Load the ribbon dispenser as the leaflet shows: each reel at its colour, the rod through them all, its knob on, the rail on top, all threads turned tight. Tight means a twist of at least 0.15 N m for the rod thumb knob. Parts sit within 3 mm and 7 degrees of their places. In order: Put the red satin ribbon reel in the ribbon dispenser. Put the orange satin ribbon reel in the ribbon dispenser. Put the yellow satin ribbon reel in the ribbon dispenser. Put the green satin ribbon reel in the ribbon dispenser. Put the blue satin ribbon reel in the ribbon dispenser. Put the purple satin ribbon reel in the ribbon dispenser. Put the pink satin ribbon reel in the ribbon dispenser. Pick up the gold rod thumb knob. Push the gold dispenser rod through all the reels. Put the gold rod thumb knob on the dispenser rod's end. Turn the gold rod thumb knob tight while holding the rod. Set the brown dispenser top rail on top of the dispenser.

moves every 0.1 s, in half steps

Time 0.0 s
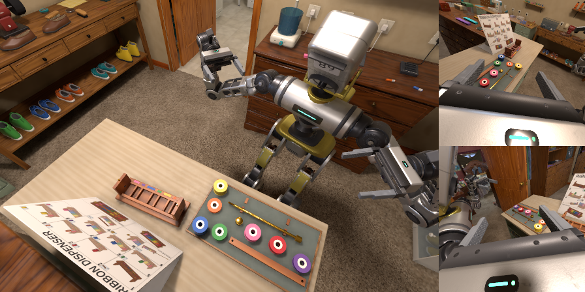C554 R508614410540514409409496459110e496677471 L587623318404527501502502600110e672673310

hold
R500496500 L500496500
R500482500e500482500 L500482500e500482500
R500466500e501466498 L500466500e499466502
R500454500e500454500 L500454500e500454500
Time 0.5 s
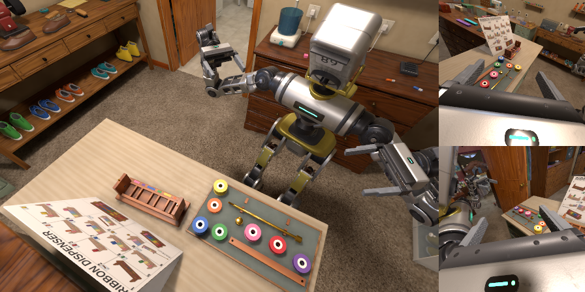C554 R508610410540514409409496459110e496673471 L587619318404527501502502600110e672668309

R500446500e495446504 L500446500e503444495
R500448500e495448504 L500448500e503446495
R500456500e499456502 L500456500e503454499
R500460500e501462498 L500460500e500462500
R500460500e501462498 L500460500e499462502
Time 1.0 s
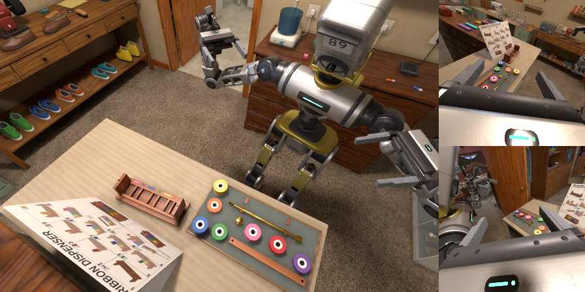C554 R508597410540514409409496459110e495660472 L587606318404527501502502600110e673655309

R500464500e504464498 L500464500e498466503
R500474500e508474495 L500474500e494478506
hold
hold
hold
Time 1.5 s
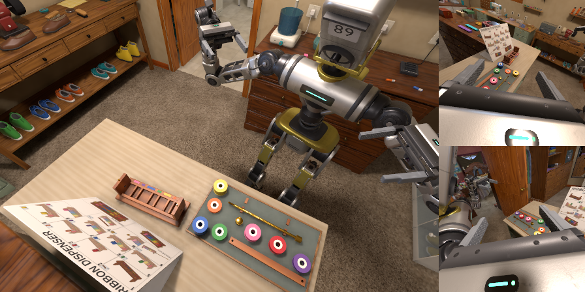C554 R508592410540514409409496459110e496655471 L587601318404527501502502600110e672650310

hold
L500498500
R494498499 L500498500502502501500
R475496492500504493500 L499498502508506502500
R450492482498508487500 L497498505517510503500
R429490471500512481500 L496498507524516503500
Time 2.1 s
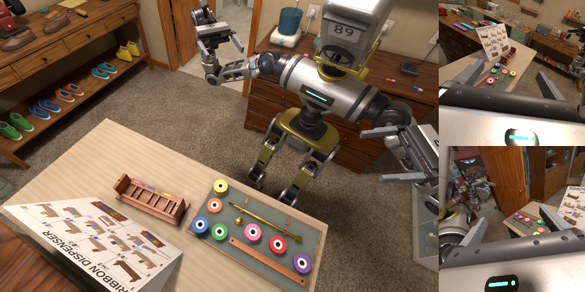C554 R503591408538512408408501462110e496654472 L586600319403525507506496600110e671651310

R414492464499514478500 L494496506527518505500
R410496459500514477500 L490496505530518504500
R409502457505516477500 L484498504531518503500
R412510452508516479500 L472500504531518500500
R417518448510516480500 L457504505529518494500
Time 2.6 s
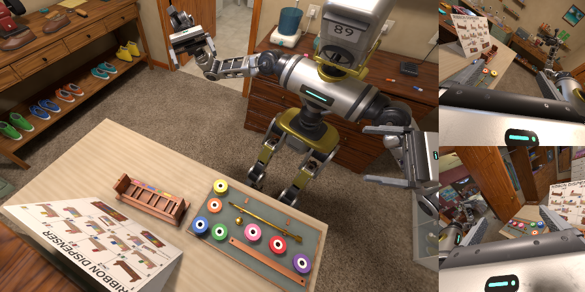C554 R480591397528508404406521474110e493648474 L582600320406518529523470592110e669653309

R422528443513518482500 L437514508527514486500
R428534442518520483500 L422526509522510478500e490446463
R439540439521518485500 L414540506514502473500e460458457
R445546436522518487500 L414550504505496468500e436468454
R455550440525520489500 L419558498498490468500
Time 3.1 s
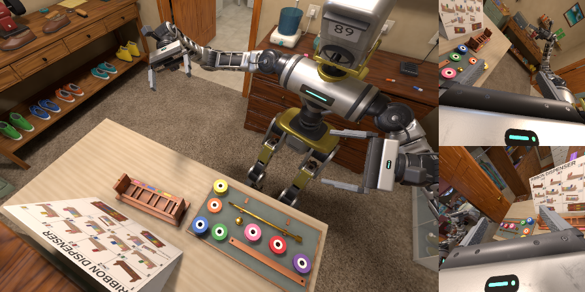C554 R462600381515521403408538494110e489636475 L562608322413531539520449584110e661642299

R464552443527520493500 L431564491493484470500
R476552448527518498500 L445566483487482471500
R482552449529518499500 L457564474486480473500
R489554453529518502500 L468562464484476476500
R497554458527518505500 L478558456481474477500
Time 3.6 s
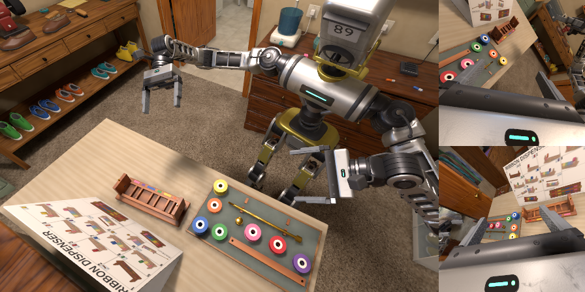C554 R455615367500545411410539520110e484631467 L548626316419555520493456590110e649638294

R503556464526518507500 L489556449480476479500
R508556467527518509500 L495554443481476481500
R515558472526518511500 L506552436480474483500
R522560476524516515500 L514546431481472486500
R530566481523516516500 L521544426479472488500
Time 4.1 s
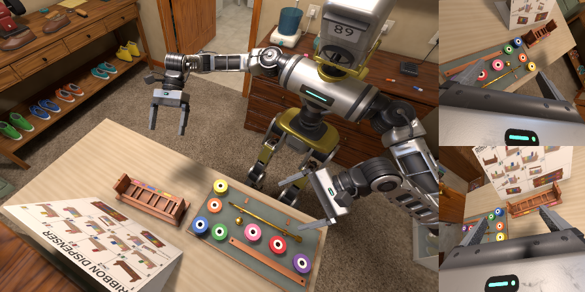C554 R457631359481564426412523542110e482632460 L547640300429570491465476591110e648637294

R539572486522516518500 L528540423478472489500
R546570493517512518500 L534538420478472489500
R547564500514508515500 L537532424480474490500
R538548502510506511500 L529524440484480492500
R525532501506504506500 L520518459489486495500
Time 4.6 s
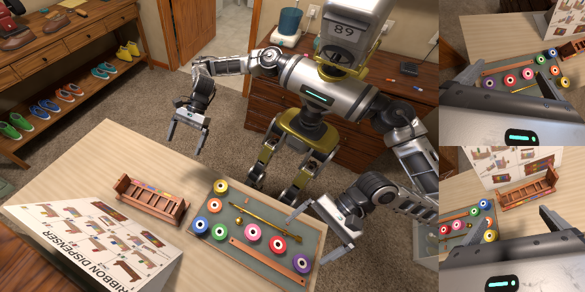C554 R469648357464571439415503553110e482636457 L555649281441571462443496582110e655637295

R513518501502502504500 L513510475494492499500
R509512501 L508506486497496498500
R504504500502500501500 L504502493
R502502501 L501502498498498499500
R500500500 L500500500
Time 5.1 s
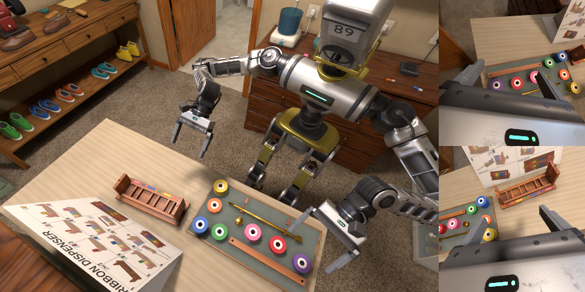C554 R471651357462571441416500554110e482638457 L557651277444571457440500580110e656637296

hold
hold
Le504488498
Le508470495
Le513458494
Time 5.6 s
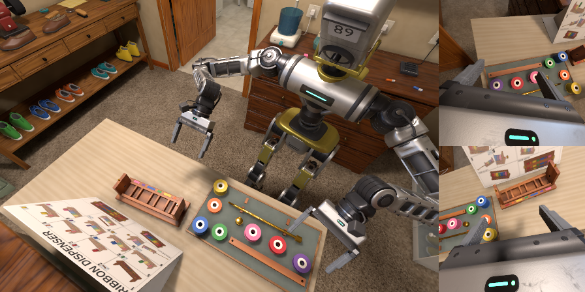C554 R471651357462571441416500554110e482638456 L557651277444571457439501580110e657634295

Le515456495
Le514458497
Le508464498
Le508464498
Le505464499
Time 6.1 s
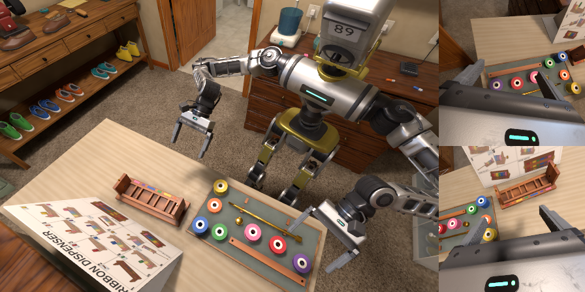C554 R471651357462571441416500554110e482638456 L557651277444570457439500580110e659623294

Le503466499
Le503466499
Re500498500 Le503466502
Le503466502
Le501464503
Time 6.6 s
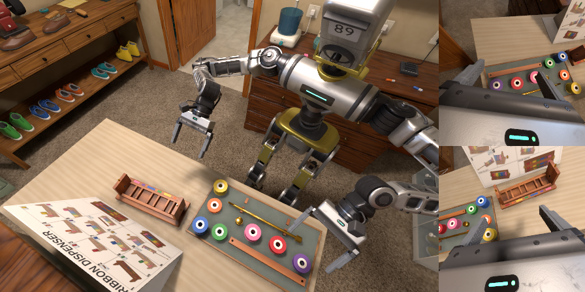C554 R471651357462571441416500554110e482637457 L557651277444570457439500580110e660614294

Le501464503
Le501470503
hold
hold
hold
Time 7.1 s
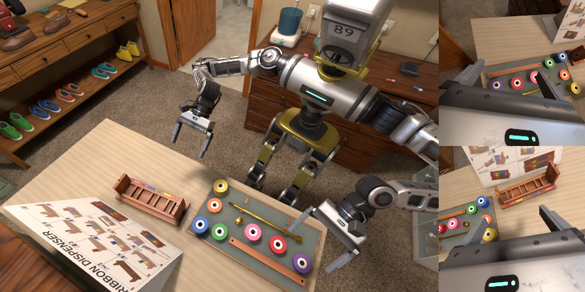C554 R471651357462571441416500554110e482637457 L557651277444570457439500580110e660608295

B500500498
B500500493
B500500484
B500500474
R499500502 L497500501 B500500465
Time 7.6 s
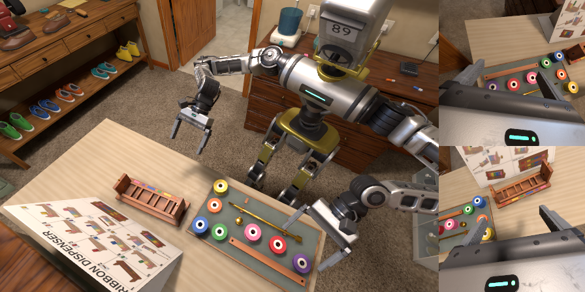C554 R469651363459571442418500558110e484637462 L552651279442570460443500582110e655608292

B500500457
R499500502 B500500449
B500500442
R499500502 B500500435
L499500502 B500500430
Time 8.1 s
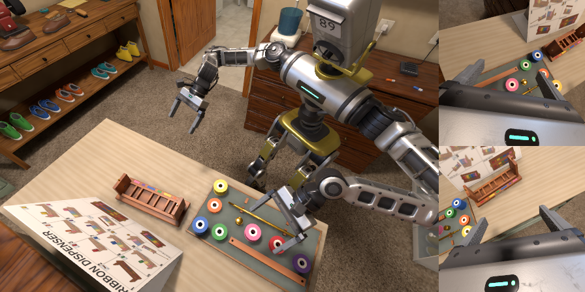C554 R462651390449571452431500573110e497637484 L526651291435571472460500592110e630608284

B500500426
B500500423
B500500420
B500500418
R501500503 B500500418
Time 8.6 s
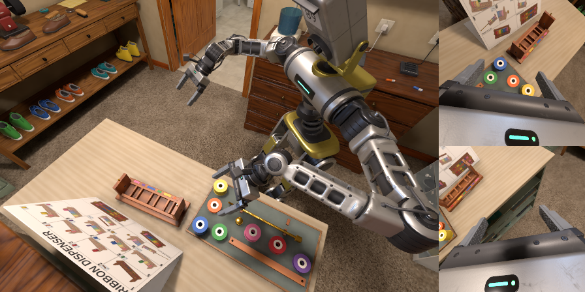C554 R462651432437571468455500590110e523637511 L495651318430571492489500599110e592608281

B500500419
R500500500 B500500421
B500500423
B500500427
B500500432
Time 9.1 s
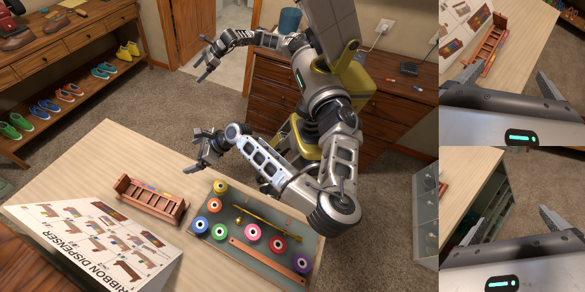C554 R474651472430571488483500599110e556637530 L472651353430571513518500598110e554608289

B500500438
B500500445
R499500497 B500500452
B500500460
L499500497 B500500469
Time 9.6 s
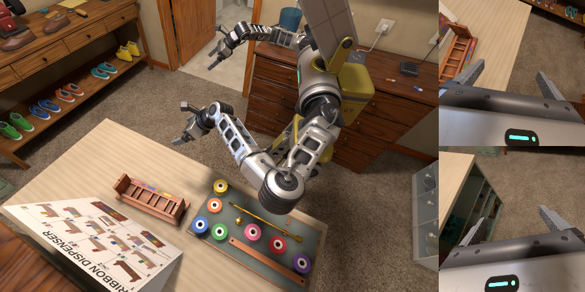C554 R488651495429571502503500600110e580637536 L464651380434571526537500593110e531608301

B500500478
B500500486
R498500499 L501500498
hold
hold
